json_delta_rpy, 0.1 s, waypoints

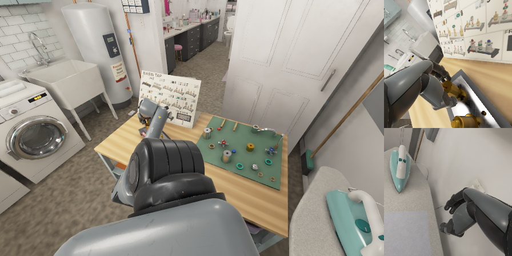R 527 -238 1109, 0 0 -100, 98 18 0, 34, tips 17 21 123, 26 72 125, 6 72 125, -15 72 121. L -19 777 966, -2 1 -100, 37 -93 -1, 44, tips 16 -16 124, 26 -77 125, 6 -77 125, -13 -40 66. Base. Head 77 43. Camera 69 81 1550, 17 72 -68, 97 -23 0

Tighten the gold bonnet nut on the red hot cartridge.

{"right": {"position": {"x": 0.0, "y": 0.1, "z": 0.3}, "rotation": {"roll": 0.1, "pitch": 0.4, "yaw": 0.0}, "grip": 0.37, "thumb": {"thumb_x": 0.1, "thumb_y": 0.7, "thumb_z": 0.3}, "index": {"index_x": 0.1, "index_y": 0.4, "index_z": 0.1}, "middle": {"middle_x": 0.0, "middle_y": 0.2, "middle_z": -0.4}, "ring": {"ring_x": -0.2, "ring_y": 0.0, "ring_z": 0.0}}, "left": {"position": {"x": 0.1, "y": 2.1, "z": 0.4}, "rotation": {"roll": 0.1, "pitch": 0.9, "yaw": 36.9}, "grip": 0.45, "thumb": {"thumb_x": 0.0, "thumb_y": -1.0, "thumb_z": 0.0}, "index": {"index_x": -0.1, "index_y": -0.1, "index_z": 0.2}, "middle": {"middle_x": 0.0, "middle_y": 0.0, "middle_z": 0.3}, "ring": {"ring_x": -0.1, "ring_y": -0.2, "ring_z": 0.3}}, "base": {"forward": 0.0, "left": 0.1, "turn_left": 0.0}, "head": {"pan": -0.5, "tilt": 0.1}}
